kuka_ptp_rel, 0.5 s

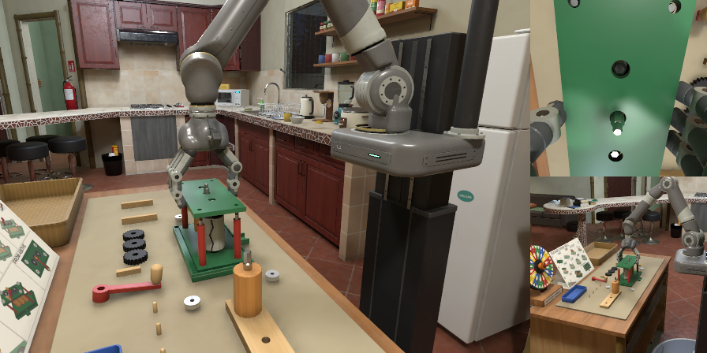R joints 25 26 16 118 -22 43 -8, 516 -94 165, 0 0 -100, 100 -9 0, 106, tips 0 -66 177, 30 64 179, 0 63 178, -30 63 179. Torso joints 854. Base. Camera 754 646 412, -46 -85 -26, -88 47 0

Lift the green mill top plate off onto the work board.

PTP_REL {A1 2.52, A2 -3.91, A3 0.57, A4 -3.51, A5 0.24, A6 8.52, A7 -6.84}
GRIP(91.5)
